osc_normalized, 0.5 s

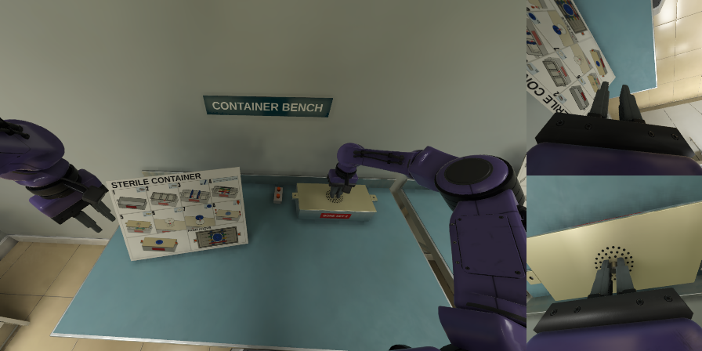R 607 -347 908, 0 0 -100, 13 99 0, 13. L 405 348 1137, 0 0 -100, -82 57 0, 22. Base. Camera 131 -7 1538, 69 -6 -72, -9 -100 0

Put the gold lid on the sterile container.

[0.003, 0.000, -0.008, 0.000, 0.000, 0.000, 0.18, 0.000, 0.000, 0.000, 0.000, 0.000, 0.000, 0.53, 0.000, 0.000, 0.000]
